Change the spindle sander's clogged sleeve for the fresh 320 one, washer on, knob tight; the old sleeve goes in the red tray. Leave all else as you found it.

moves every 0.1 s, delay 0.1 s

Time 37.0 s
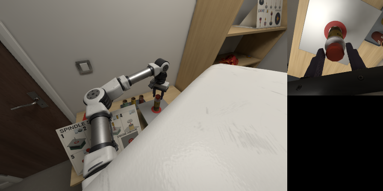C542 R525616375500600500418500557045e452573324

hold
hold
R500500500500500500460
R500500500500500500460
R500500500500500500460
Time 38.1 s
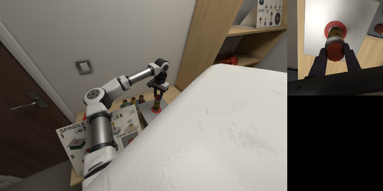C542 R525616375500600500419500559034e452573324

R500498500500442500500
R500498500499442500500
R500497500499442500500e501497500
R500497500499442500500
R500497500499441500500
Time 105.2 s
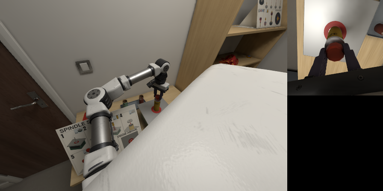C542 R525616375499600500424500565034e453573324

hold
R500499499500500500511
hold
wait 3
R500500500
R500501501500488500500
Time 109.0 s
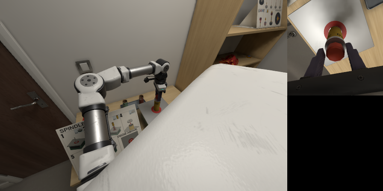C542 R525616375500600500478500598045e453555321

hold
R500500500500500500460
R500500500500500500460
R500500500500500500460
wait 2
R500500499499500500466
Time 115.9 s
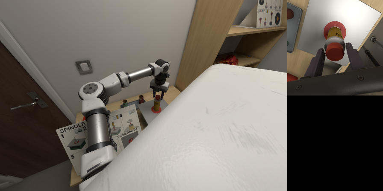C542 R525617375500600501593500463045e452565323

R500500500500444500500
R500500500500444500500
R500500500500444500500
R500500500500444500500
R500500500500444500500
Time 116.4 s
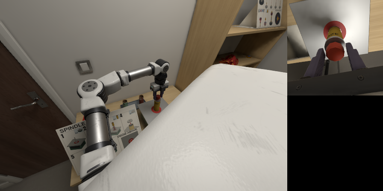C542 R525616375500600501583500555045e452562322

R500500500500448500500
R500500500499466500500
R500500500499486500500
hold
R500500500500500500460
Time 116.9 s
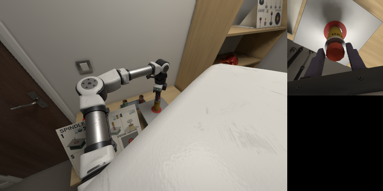C542 R525617375500600500538500593045e453558321

R500500500500500500460
R500500500500500500460
hold
R500500500500500500460
hold
R500500500500504500500
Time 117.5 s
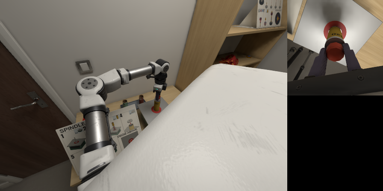C542 R525617376500600500538500593034e453558321

R500500500501523500500
R500500500501543500500
R500500500501555500500
R500500500501557500500
R500500500501558499500
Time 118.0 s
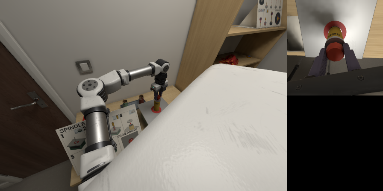C542 R525617375500600500583500556034e452560322

R500500500501558499500
R500500500501558499500
R500500500501558499500
R500500500501558499500e497512501
R500500500500558499500
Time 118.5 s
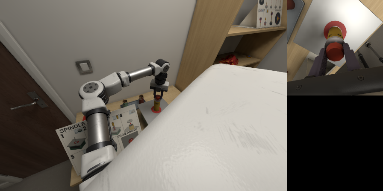C542 R525617375499600500592501461034e452564323

R500500500500558499500
R500500500500558498500
R500500499500558498500
R500500499500558499500
R500500499500558499500
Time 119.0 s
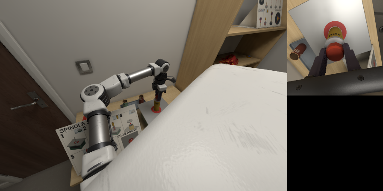C542 R525617375500600500517500401034e452568323

R500500499499558499500
R500500499499559499500
R500500499500557500500
R500499499500551500500
R500499499500544500500
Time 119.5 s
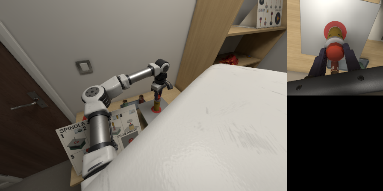C542 R525617375500600500427500432034e452570324

R500499499500537500500
R500499499500529500500
R500499499500518500500
hold
hold
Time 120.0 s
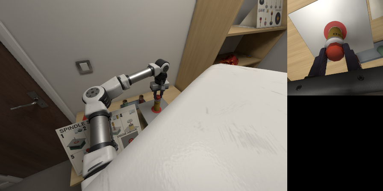C542 R525617375500600500404500472034e452571324

hold
R500499499499502500528
hold
hold
R500500500500502500500
hold
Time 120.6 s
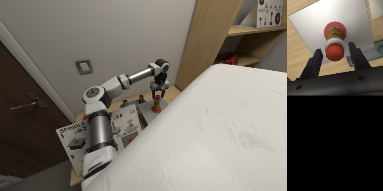C542 R525616375500600499404500474061e452571324

hold
R500493500
R500481500
R500471498504500499500
R499468495510500497500
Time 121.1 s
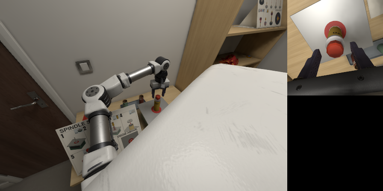C542 R525612375500600500403500475062e453569324

R497470490515500496500e476490487
R495473486517500495500
R495476483517500495500
R494477481517500495500
R495479482515500496500
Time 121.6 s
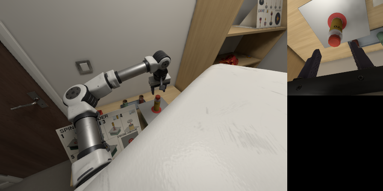C542 R523598369507596526404514477062e442564317

R495484485512500497500
R497490491507500498500
R499496496503500499500
hold
hold
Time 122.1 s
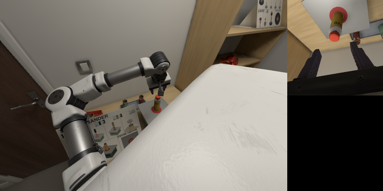C542 R522592364511591540404521479062e433562311

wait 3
R500501500
hold
R500501500
hold
hold
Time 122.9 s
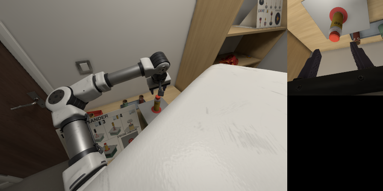C542 R522593364511591540404521479062e433562311

hold
hold
hold
hold
hold
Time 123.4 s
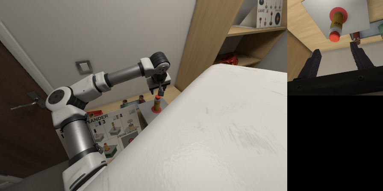C542 R522593364511591540404521479062e433562311

done
